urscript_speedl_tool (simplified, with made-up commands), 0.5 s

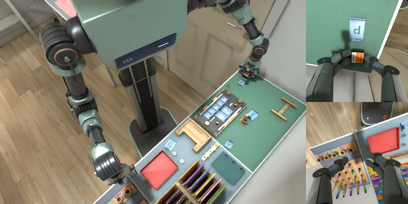R -207 866 132, 0 100 0, 89 0 45, 41, tips 0 -30 145, 12 28 147, -12 28 147. L 496 1045 766, 0 100 0, -76 0 64, 31, tips 0 26 145, 12 -22 147, -12 -23 147. Base. Camera 1069, -8 87 49, 100 10 0

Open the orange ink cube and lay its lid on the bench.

right: speedl(in_tool([-0.007, 0.023, -0.003, -0.12, 0.00, 0.02]), a=5)
right: rq_move(171)
right: set_thumb([0.000, 0.000, 0.000])
right: set_index([0.000, 0.000, 0.000])
right: set_middle([0.000, 0.000, 0.000])
left: speedl(in_tool([-0.001, 0.000, -0.020, 0.00, 0.00, 0.00]), a=5)
left: rq_move(230)
left: set_thumb([0.000, -0.044, -0.022])
left: set_index([0.000, 0.039, -0.014])
left: set_middle([0.000, 0.036, -0.015])
set_base([0.000, 0.000, 0.000])
